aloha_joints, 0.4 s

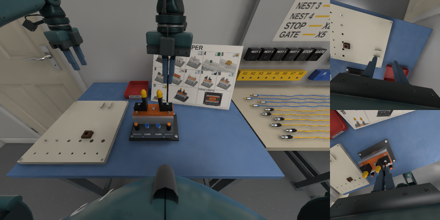R joints 132 11 -111 81 -44 88 72, 430 -9 1080, -6 2 -100, -20 -98 -1, 4. L joints 117 34 -110 45 109 -103 -80, 581 360 1068, 0 0 -100, 100 1 0, 43. Torso joints 311. Base. Head 0 43. Camera 112 0 1245, 73 0 -68, 0 -100 0
[2.049, 0.595, -1.922, 0.791, 1.895, -1.793, -1.403, 0.39, 2.308, 0.190, -1.945, 1.411, -0.767, 1.534, 1.265, 0.04, 0.311, 0.000, 0.000, 0.000, 0.001, 0.751]

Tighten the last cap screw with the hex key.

[2.048, 0.596, -1.922, 0.794, 1.895, -1.792, -1.402, 0.39, 2.207, 0.175, -1.798, 1.386, -0.909, 1.653, 0.458, 0.00, 0.312, 0.000, 0.000, 0.000, 0.002, 0.750]
